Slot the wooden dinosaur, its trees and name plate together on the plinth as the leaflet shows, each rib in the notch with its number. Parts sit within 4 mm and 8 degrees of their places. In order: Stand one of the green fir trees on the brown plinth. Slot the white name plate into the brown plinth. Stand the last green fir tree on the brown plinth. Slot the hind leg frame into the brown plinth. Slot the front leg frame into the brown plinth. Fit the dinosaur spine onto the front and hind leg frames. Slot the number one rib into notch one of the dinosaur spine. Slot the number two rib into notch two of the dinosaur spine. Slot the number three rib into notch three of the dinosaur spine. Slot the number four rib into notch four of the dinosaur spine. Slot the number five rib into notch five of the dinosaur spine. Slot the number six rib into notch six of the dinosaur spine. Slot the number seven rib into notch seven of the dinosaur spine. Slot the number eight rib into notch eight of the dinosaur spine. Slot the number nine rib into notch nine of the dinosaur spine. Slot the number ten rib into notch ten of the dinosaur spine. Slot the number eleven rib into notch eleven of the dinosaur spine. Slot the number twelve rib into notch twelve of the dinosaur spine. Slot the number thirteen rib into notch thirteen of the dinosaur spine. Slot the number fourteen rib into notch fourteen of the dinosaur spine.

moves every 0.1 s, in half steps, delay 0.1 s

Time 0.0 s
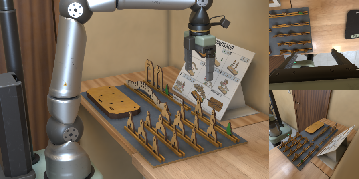C521 R547615580500600500542500409110e457558573

hold
B500504500
B500516500
B500531500
B500544500
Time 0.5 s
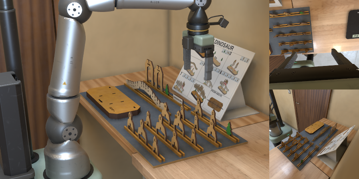C521 R545615583500600500542500409110e455558575

B500552500
B500557500
B500556501
B501550501
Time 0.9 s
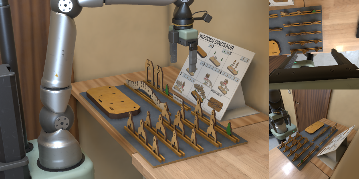C521 R535615605500600500542500409110e446558595

B501540500
B500528500
B499513500
hold
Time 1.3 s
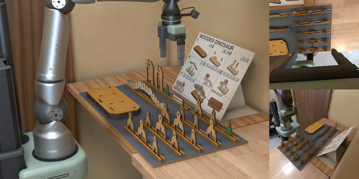C521 R528615620500600500542500409110e438558613

hold
hold
hold
hold
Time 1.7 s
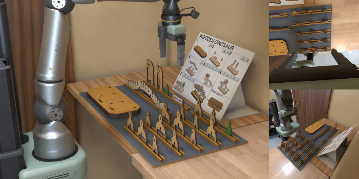C521 R528615619500600500542500409110e438558612

hold
hold
R513514500500508500500
R527530499500518500500
R543544499500526500500
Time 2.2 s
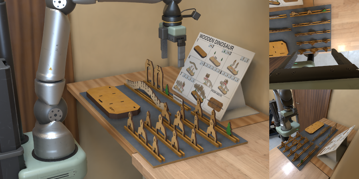C521 R530617619500600500538500408110e439558613

R554550498500534500460
R561560499500538500460
R561566499500538500460
R558570499500538500460
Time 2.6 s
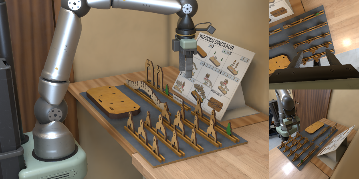C521 R544631619499600500510500401062e454563619

R558574499498538499500
R560576500500536497500
R558576499501536498500
R559576498500538500500
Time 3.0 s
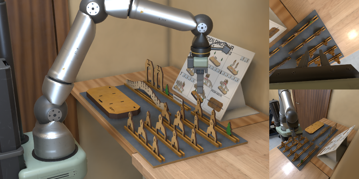C521 R555645619500600500485500401032e465568622

R561574499500538500500
R560568500501538498500
R558562499500538497500
R558556499498536499500
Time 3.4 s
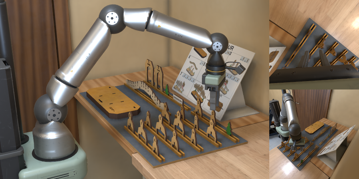C521 R570662618500600500454500411032e483581627

R555550499500534500500
R545536499501530498500
R533522499501522498500
R518510500
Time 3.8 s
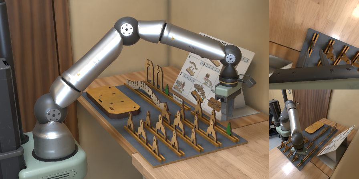C521 R579670618500600500436500423032e491589629

R506506499500502500500
hold
hold
R500516500500516500500
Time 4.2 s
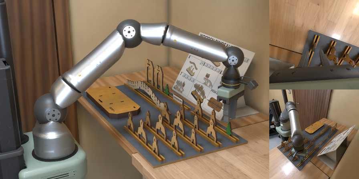C521 R581671618500600500434500424032e493592628

R500532500500532500500
R500538500500536500500
R499530502500536500500
R500520500500536500500
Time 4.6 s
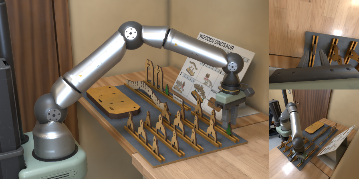C521 R580678618500600501417500444032e495594631

R500514500500534500500
R500506500500522500500
hold
R500500500
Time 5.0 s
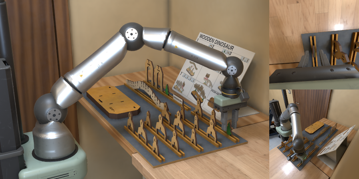C521 R580680618500600500409500458032e495595632

R500500500500500500468
hold
hold
hold
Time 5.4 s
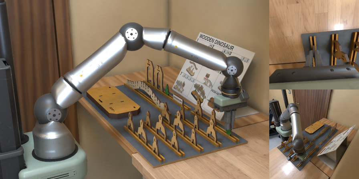C521 R580680618500600500409500458005e495595632

hold
hold
R500484500
R497468500
R490456502
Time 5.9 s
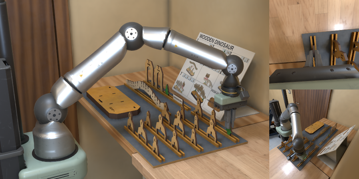C521 R581678618500600500409500458005e495595632

R482454506
R467450511e464466512
R452450517
R434452526
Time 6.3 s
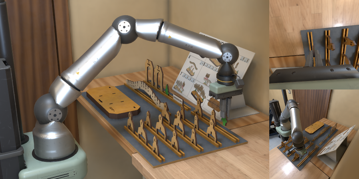C521 R573666621500600501409500458005e486586633

R419456531
R407466540
R403474544
R404474550
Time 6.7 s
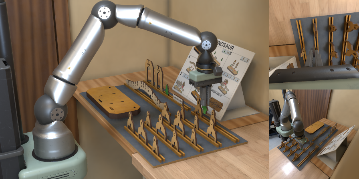C521 R557659628500600501409500458005e473576635

R405472554
R407474555
R410478558
R412486562
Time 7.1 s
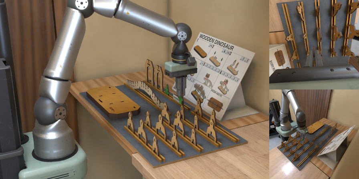C521 R536653639500600500409500458005e453565632

R414492566
R417500568
R420510571
R422518575
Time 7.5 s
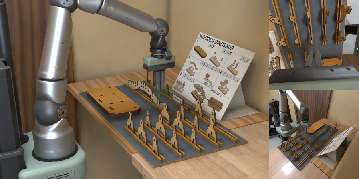C521 R517652654500600500409500458005e440560625

R425524578
R432538576
R438552571
R450558560
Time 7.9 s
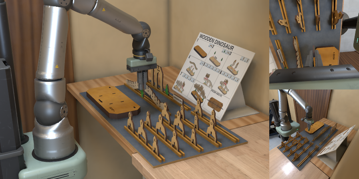C521 R500661673500600500409500458005e435560626

R463556547
R476546532
R485534518
R494518508
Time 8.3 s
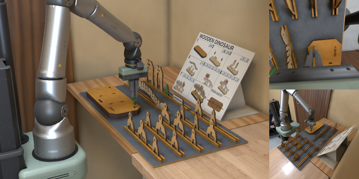C521 R493671680500600500409500458005e436561633

hold
hold
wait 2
R502506501
R500510503
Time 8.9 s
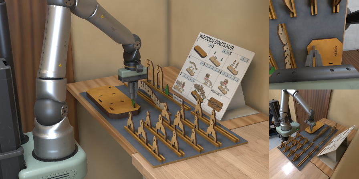C521 R493672680500600500409500458005e436561633

R502510501
R502506501
hold
R502502501
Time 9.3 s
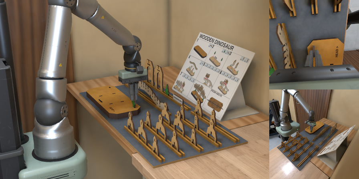C521 R494674681500600500409500458005e437562635

R503502503
R506502502
hold
R504502501
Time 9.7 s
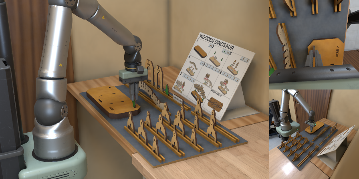C521 R494674681499600500409499458005e437562636

R502506501
R500510500
R499516502
R499514502
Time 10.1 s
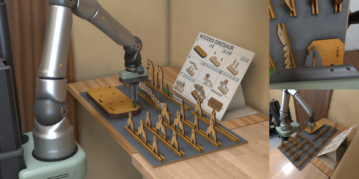C521 R494675681499600500409500458005e437562636

R500508500
hold
hold
R500502500500500500510
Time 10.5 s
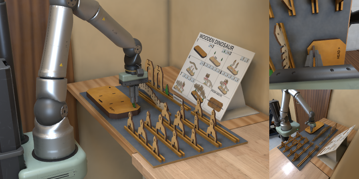C521 R494676681500600501409500458005e438563637

hold
hold
hold
R500488500
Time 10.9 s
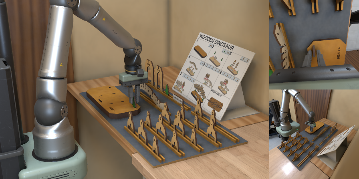C521 R494677681500600501409500458015e438563637

R500466500
R500452500
R504450501
R515460507498500499515
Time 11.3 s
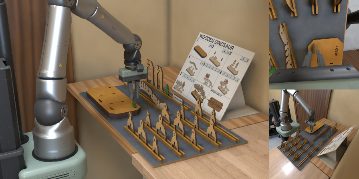C521 R494669681500600501409500458015e435561632

R532476514e505506522
R555492525
R574504536
R590516542
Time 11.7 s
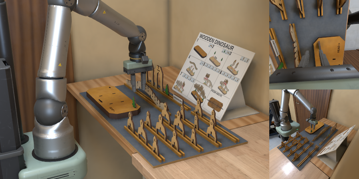C521 R503665685500600500409500458030e440564640

R596524544
R596528544
R597532542
R592534540
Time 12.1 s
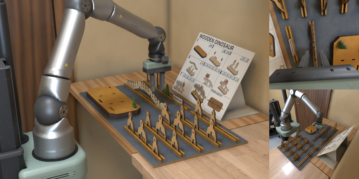C521 R521669693500600500409500458030e450572652

R581534537
R562528529
R541524519
R522516511
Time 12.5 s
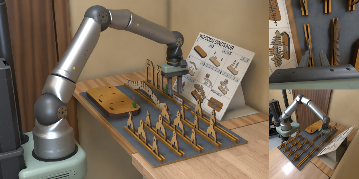C521 R539676701500600499409499458030e464585662

hold
hold
hold
R500500500500498500500
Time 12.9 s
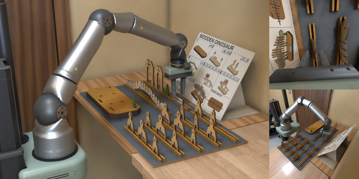C521 R542678702500600500409500458030e466588663

R500502500
R501512498500500500500
R501522498
R500526500
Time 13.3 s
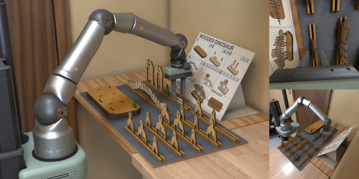C521 R542679702500600500409500458030e467588664

R500522500
R500516500
R500510500
hold
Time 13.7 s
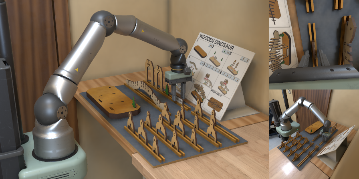C521 R542684702500600500409500458030e468590665

hold
R498500499500500500470
hold
hold
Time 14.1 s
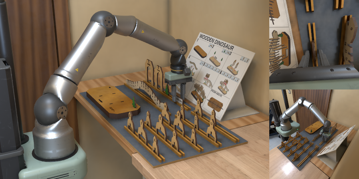C521 R542684702500600500409500458016e468590665

hold
hold
hold
R500484500
R500468500
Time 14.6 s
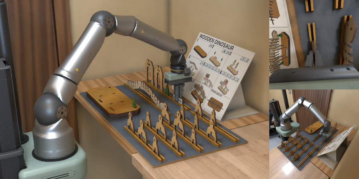C521 R542684702500600500409500458005e468590665

R493456496
R482450493
R466448487
R450450482
